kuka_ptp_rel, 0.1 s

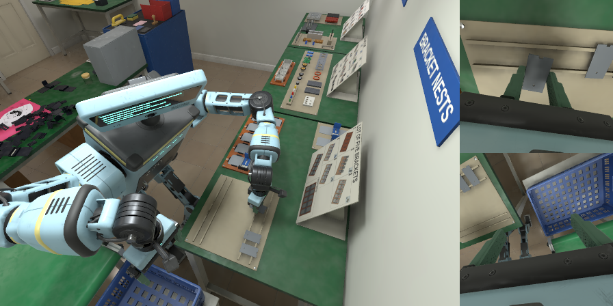R joints 6 134 40 102 130 -88 35, 456 -316 310, 1 0 -100, 1 -100 0, 110. L joints 129 21 -109 91 -81 74 68, 530 86 46, 0 0 -100, 1 -100 0, 37. Torso joints 369. Base. Camera 729 -397 923, -39 56 -73, 84 54 -3

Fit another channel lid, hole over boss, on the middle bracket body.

L: PTP_REL {A1 0.73, A2 3.91, A3 -0.18, A4 4.27, A5 -0.81, A6 0.26, A7 -3.88}
L: GRIP(32.5)
